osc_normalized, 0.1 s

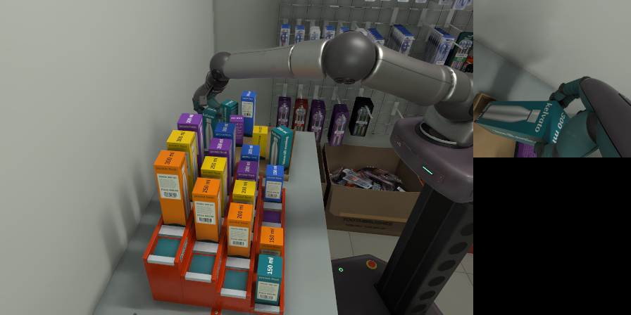R 632 -357 210, -33 -25 -91, 76 -65 -9, 47, tips 16 14 124, 24 76 125, 7 76 125, -10 42 56, -22 41 51. Base. Camera 731 596 721, -16 -80 -59, -98 18 1

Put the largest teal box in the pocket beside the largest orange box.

[0.021, 0.034, 0.114, -0.013, 0.003, 0.047, 0.32, 0.000, 0.000, 0.000, 0.000, 0.000, 0.000, 0.000, 0.000, 0.000, 0.000, 0.000, 0.000, 0.000, 0.000, 0.000, 0.000, 0.000, 0.000]
